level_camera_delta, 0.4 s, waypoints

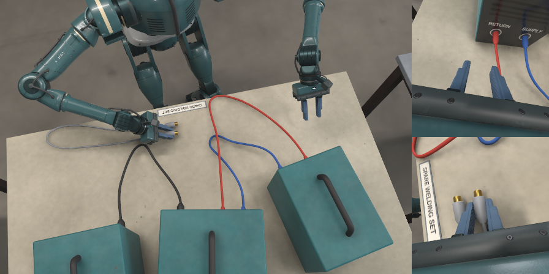R -161 1299 515, 70 72 6, 8 0 -100, 20. L 349 1153 523, 17 74 -65, -97 1 -25, 36. Base. Camera 1323, -2 93 36, 100 2 0

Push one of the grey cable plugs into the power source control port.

R453354490499509500480 L500500500 B500500500
